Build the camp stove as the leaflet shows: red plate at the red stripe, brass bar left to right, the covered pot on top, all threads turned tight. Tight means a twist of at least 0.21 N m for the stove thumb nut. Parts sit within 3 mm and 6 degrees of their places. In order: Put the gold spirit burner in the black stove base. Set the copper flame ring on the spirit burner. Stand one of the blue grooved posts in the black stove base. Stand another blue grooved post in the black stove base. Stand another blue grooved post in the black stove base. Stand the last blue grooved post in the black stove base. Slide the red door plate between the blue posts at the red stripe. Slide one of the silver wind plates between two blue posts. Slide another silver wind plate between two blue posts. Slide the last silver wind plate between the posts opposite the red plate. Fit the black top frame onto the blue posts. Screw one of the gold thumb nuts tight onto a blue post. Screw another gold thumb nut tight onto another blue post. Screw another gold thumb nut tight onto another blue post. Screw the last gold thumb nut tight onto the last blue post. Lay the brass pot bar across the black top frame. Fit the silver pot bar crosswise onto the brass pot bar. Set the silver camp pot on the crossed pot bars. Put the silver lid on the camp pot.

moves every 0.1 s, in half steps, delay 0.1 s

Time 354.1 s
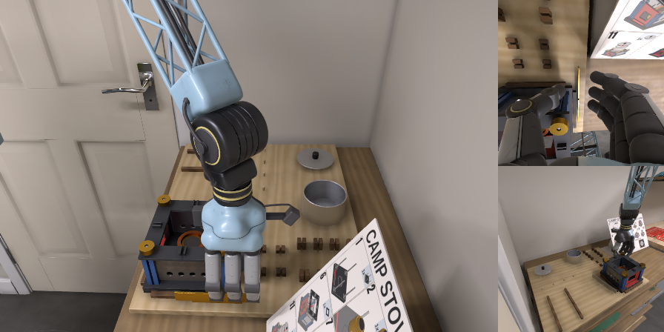C536 R493638355500600491492491401039t500461676i530523678m500523678r470523678e432486416

Rt500512500r500496500
Rt500512500
Rt500503499i500497499m500497499r500497499
Rt500511496i500493498m500493498r500494498
R500502500t500503500i500499500m500500499r500501500
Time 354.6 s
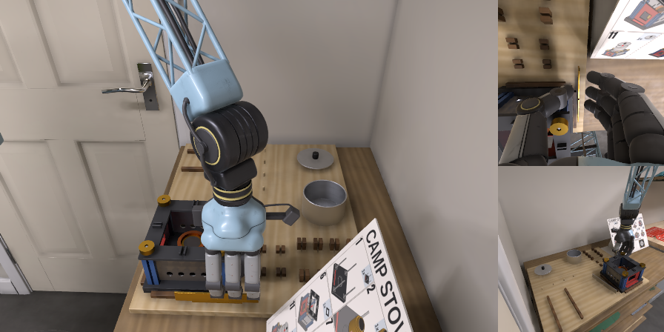C536 R493638355500600491492491401019t500475676i530518678m500518678r470517678e432486416

R500512500501496502500t500503501m500502501r500502501
R501528502503494500500t500500501i500501500m500501500r500501500
R503538500503496500500t500509496i500496498m500495498r500495498
R503540500t500501500i500502500m500501500r500501500
R500532500
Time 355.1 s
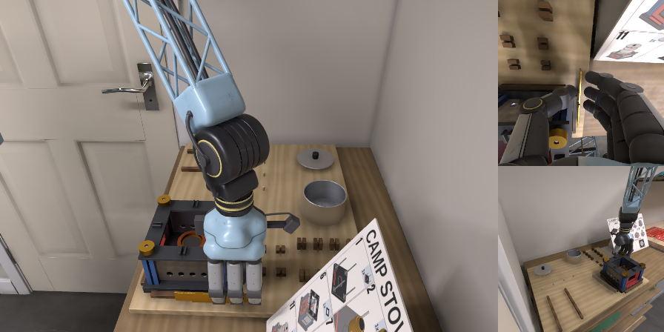C536 R493643355499600493495493400012t500480675i530515677m500516677r470516677e435488414

R500524500i500503501
R499512498
hold
hold
hold
Rt500502500i500498500m500498500r500498500
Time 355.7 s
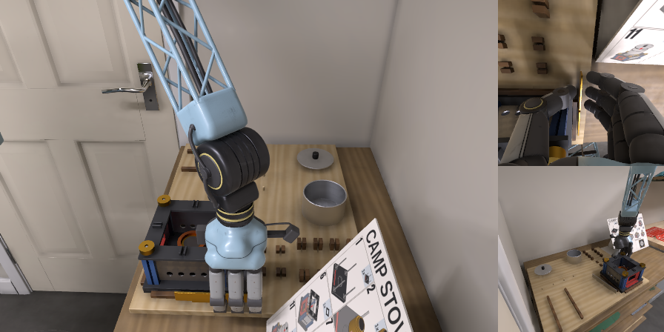C536 R493648355499600493495493400015t500480676i530518678m500518678r470518678e438491413

Rt500504500i500496500m500496500r500496500
Ri500496500m500496500r500496500
Rt500504500i500496500m500496500r500496500
Rt500504500i500496500m500496500r500496500
Rt500504500i500496500m500496500r500496500
Rt500504500i500495500m500495500r500496500
